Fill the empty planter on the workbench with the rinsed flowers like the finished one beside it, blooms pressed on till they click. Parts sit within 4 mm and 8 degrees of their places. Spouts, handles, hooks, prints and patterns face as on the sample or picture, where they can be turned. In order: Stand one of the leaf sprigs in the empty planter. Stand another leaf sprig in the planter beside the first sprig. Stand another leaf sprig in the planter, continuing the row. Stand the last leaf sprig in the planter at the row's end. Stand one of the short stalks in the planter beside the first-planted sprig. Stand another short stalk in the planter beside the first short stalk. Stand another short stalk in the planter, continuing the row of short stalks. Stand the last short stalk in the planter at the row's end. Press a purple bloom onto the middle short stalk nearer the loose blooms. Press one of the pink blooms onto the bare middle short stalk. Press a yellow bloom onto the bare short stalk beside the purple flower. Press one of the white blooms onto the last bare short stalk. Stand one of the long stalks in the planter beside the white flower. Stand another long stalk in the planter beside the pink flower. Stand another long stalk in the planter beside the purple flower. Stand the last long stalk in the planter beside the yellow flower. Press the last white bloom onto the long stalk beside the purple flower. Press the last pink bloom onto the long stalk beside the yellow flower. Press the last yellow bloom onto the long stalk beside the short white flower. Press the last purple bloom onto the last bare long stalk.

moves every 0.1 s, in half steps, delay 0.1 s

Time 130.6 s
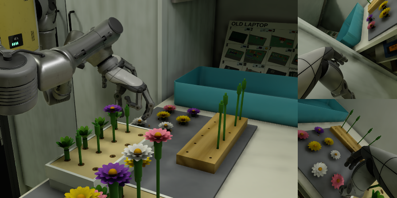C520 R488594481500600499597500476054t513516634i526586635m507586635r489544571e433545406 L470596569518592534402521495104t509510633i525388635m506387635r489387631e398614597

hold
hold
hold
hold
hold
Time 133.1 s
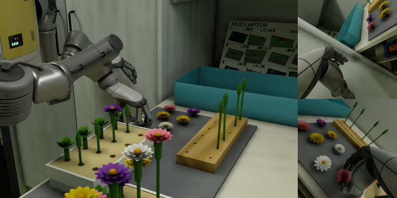C520 R488604481500600500597500476041t514522634i526579635m507580635r489544571e430550405 L470596569518592534402521495104t509510633i525388635m506387635r489387631e398614597

Rt501503500i500496500m500496500
Rt500499500i500501500m500496500
Rm500496500
Rt500504500i499498500m500499500
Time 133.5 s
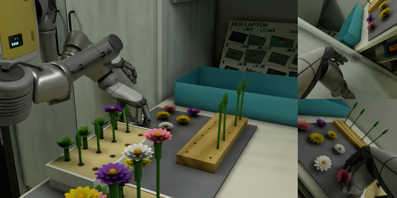C520 R488604481500600500597500476039t514521634i526578635m507575635r489544571e430550405 L470596569518592534402521495104t509510633i525388635m506387635r489387631e398614597

Rt501510498i499495499m500499499r500500497
Rt501507499i499496500m500501500
Ri500497500m500499500r500500497
Rt500504500m500497500r500500497
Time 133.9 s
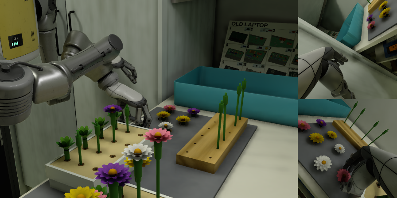C520 R488604481500600500597500476036t514524634i525576636m507576635r489544569e430550405 L470596569518592534402521495104t509510633i525388635m506387635r489387631e398614597

Rt500504500i500496499m500497499
Rr500501497
R499490502t500506499i500496499m500497499
R499476502t500507499r500501498
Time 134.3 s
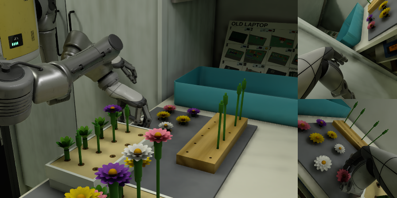C520 R488604481500600500597500476035t514524634i526575635m507575635r489544565e430550405 L470596569518592534402521495104t509510633i525388635m506387635r489387631e398614597

R497458501t500507499
R497442501t500507499e509476496
R497426494t500506499
R493416487500502500500t500506499r500501499
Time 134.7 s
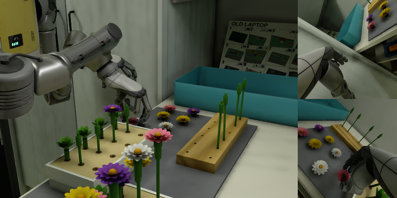C520 R488595480501600500597500476034t514525634i526575635m507575635r489545564e431546405 L470596569518592534402521495104t509510633i525388635m506387635r489387631e398614597

R490408476500504500500t500507498i499496499m500496499
R484404462500504500500t500507498r500501499
R478408445499506502500t500507499r500500499
R474416429499508502500t500507499e449446455
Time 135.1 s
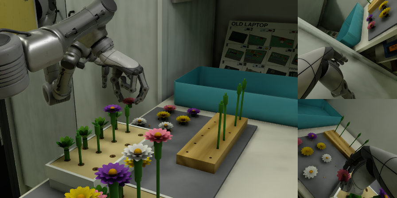C520 R486576474501600500597499474032t515526634i526574635m507574635r489546563e430535400 L470596569518592534402521495104t509510633i525388635m506387635r489387631e398614597

R468430419499510502500e433450451
R466442411500510500500t500506499
R464454406500510500500t500506499
R464462403500512500500t500506499
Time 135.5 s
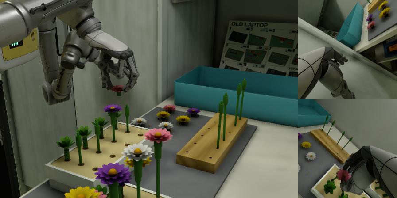C520 R480562457501600500595499467032t515526634i525574635m507574635r489546562e417523390 L470596569518592534402521495104t509510633i525388635m506387635r489387631e397614597

R463474405499512502500t500506499i500497500
R466486411499512502500t500506499
R471496423500510500500t499506499
R477504438500508500500t499507499i500496499
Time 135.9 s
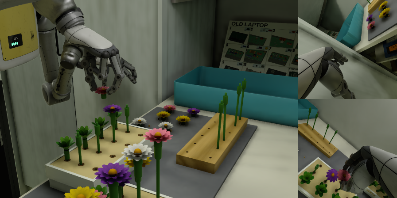C520 R473558437500600500592500460031t515526634i526573635m507573635r489546562e395513382 L470595568518592534402521495104t509510633i525388635m506387635r489387631e398614597

R483508457t499507499m500497499
R489512474497502501500t499507499m500496499
R495510488498502499500t499507499
R497506496t499507499
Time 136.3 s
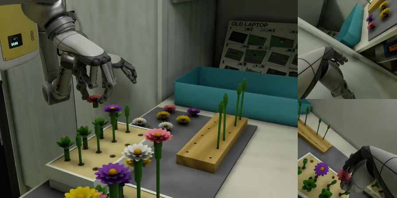C520 R470560428500600500590500457030t515527634i526573635m507573635r489546562e383508380 L470596568518592534402521495104t509510633i525388635m506387635r489387631e398614597

Rt499507499
Rt499507498
R498498504t499506498
Rt499506498
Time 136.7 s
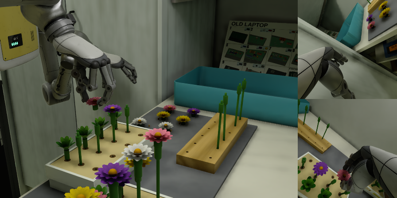C520 R470561428500600500590500457029t515527634i526573635m507573635r489546562e382507380 L470596568518592534402521495104t509510633i525388635m506387635r489387631e398614597

Rt499506499
Rt499506499
Rt499506499
R498498504t499507499
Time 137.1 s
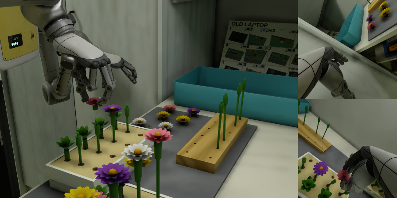C520 R470561428500600500590500457029t515527634i526572635m507572635r489546562e382508380 L470596568518592534402521495104t509510633i525388635m506387635r489387631e398614597

Rt499507499
Rt499507499
Rt499506499
Rt499506499
R498500504t499506499
R499516506t499507498
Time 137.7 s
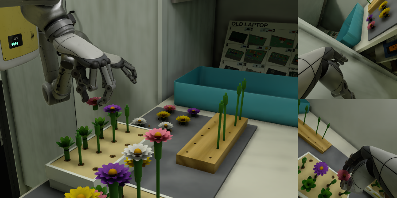C520 R470561428500600500590500457029t515527634i526572635m507572635r489546562e382508380 L470596568518592534402521495104t509510633i525388635m506387635r489387631e398614597

R501532507t499507498
R499534506t499507498m499496499
R498526504t499507499
R498514504t499507499
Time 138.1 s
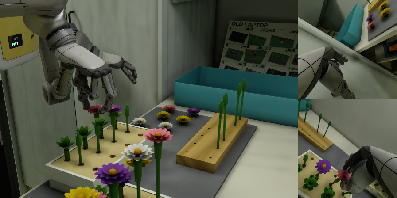C520 R470567429500600500590500457029t515527634i526573635m507573635r489546562e383510380 L470596568518592534402521495104t509510633i525388635m506387635r489387631e398614597

R498506504t499508499
R498502504t499508498
R499502502t499509498m500496499
R497506501t499509498
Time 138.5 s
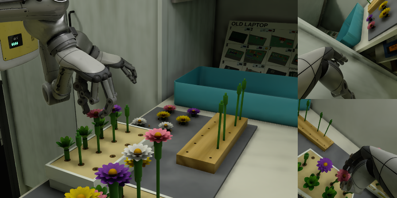C520 R470569429500600500590500457032t514525634i526573635m506573635r489546562e384512380 L470596568518592534402521495104t509510633i525388635m506387635r489387631e398614597

R497508501t499510498i499496500m500496499
Rt499510498
Rt499510498
Rt499510498
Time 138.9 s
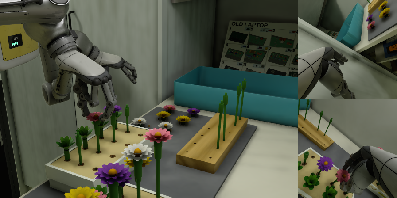C520 R470570429500600500590500457034t514524634i526575636m507574636r489546562e383512380 L470596568518592534402521495104t509510633i525388635m506387635r489387631e398614597

Rt499510498
Rt499513497i499493498
R498502504t500520495i499490497m500491497
R498508504t501524494i499488497m500489496r500500499
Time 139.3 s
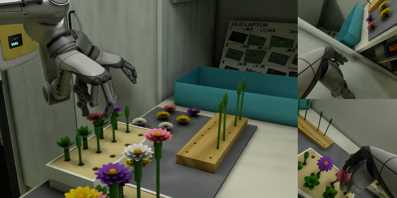C520 R470570429500600500590500457034t514524634i526574636m507574636r489546562e383512380 L470596568518592534402521495104t509510633i525388635m506387635r489387631e398614597

R498510504t501524494r500501499
R499514502t500524494
R500518500t501524494r500501499
R498522499t501524494
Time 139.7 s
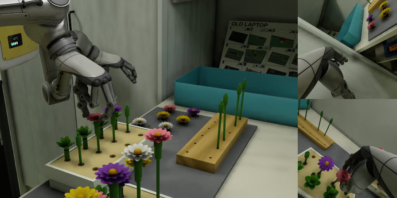C520 R470571429501600500590499457034t514524634i527574636m507573635r489547561e384513380 L470595569518592534402521495104t509510633i525388635m506387635r489387631e398614597

R497526501t502524494i497488497
R497530501t502524494
R497532501t502524494
R500500500500500500500t502525494
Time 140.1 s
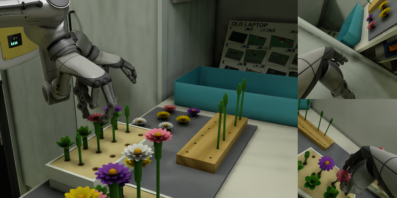C520 R470572429501600500590499457034t514523634i526574635m507573634r489547561e384514380 L470596569518592534402521495104t509510633i525388635m506387635r489387631e398614597

Rt502525494
R501504498500500500500t502524494
Rt502524494i499487497
Rt502524494
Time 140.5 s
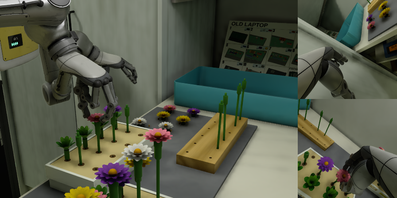C520 R470571429501600500590499457034t514524634i526574636m507573635r489547561e384513380 L470596568518592534402521495104t509510633i525388635m506387635r489387631e398614597

Rt502524494
Rt502524494
R497502501t502524494
R495498502t502523495i498488497 L499500502
Rt501511498i499494499m500495498
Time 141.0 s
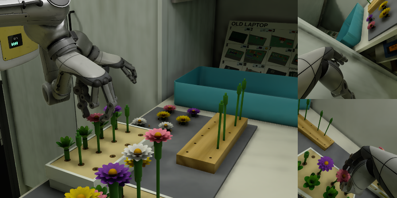C520 R470571429501600500590499457034t514524634i527574636m507573635r489547561e383513380 L470596568518592534402521495104t509510633i525388635m506387635r489387631e398614597

R498498504t500499500i500501500m500500499
Rm500501500
R499498502i500501500m500501500
Rt500500499i500501500m500501500
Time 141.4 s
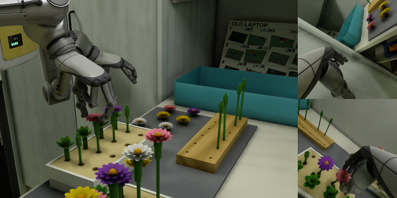C520 R470571429501600500590499457037t514522634i527575636m507575635r489547561e383513380 L470596568518592534402521495104t509510633i525388635m506387635r489387631e398614597

Rt500499500i500502500m500502500
Rt499496500i500505500m500505500
Rm500504500
Ri500502500m500502500
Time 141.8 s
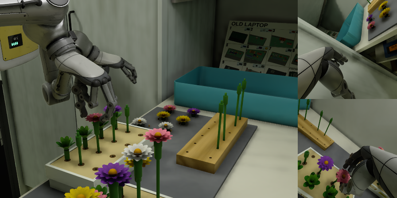C520 R470571429501600500590499457043t513519634i527579636m507578635r489547561e383513380 L470596568518592534402521495104t509510633i525388635m506387635r489387631e398614597

Rt500499500
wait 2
Rt501504500i499496500m500498500r500497511
Rt501506500i499493500m500495500
Rt501506500i499493500
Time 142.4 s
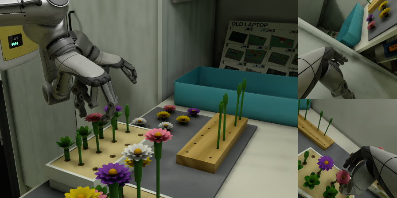C520 R470571429501600500590499457044t513519634i527579636m507579635r489546563e383513380 L470596568518592534402521495104t509510633i525388635m506387635r489387631e398614597

Rt501505500i499493499m500495500
Rt500500499i499498499m500495500
Rm500495500
Rt501507499i500496499m500500499r500500499
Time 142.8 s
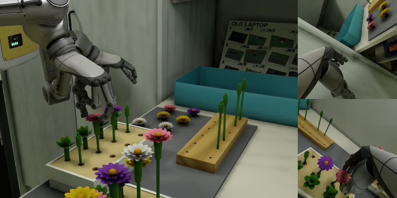C520 R470571429501600500590499457036t514521634i526574636m507573635r489544571e383512380 L470596568518592534402521495104t509510633i525388635m506387635r489387631e398614597

Rt501511499i500495499m500500499r500500497
Rt501509499
Rt501507499r500500497
Rr500500497
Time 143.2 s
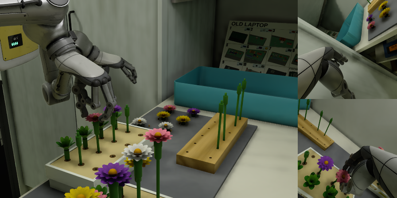C520 R470571429501600500590499457035t514522634i526573635m507573635r489544569e383512380 L470596568518592534402521495104t509510633i525388635m506387635r489387631e398614597

Rr500500497
hold
Rr500501498
R500498500m500498499
R503498499t501505500i499496500
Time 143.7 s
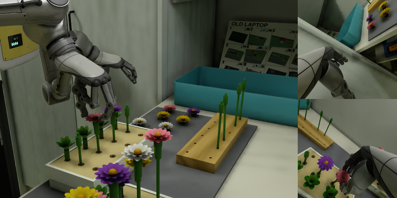C520 R470571429501600500590499457035t514522634i526573635m507573635r489544565e383512380 L470596568518592534402521495104t509510633i525388635m506387635r489387631e398614597

Rt500501500i500499500m500499500r500499501
Rt500499500i500501500m500501500
hold
Ri500501500m500502500
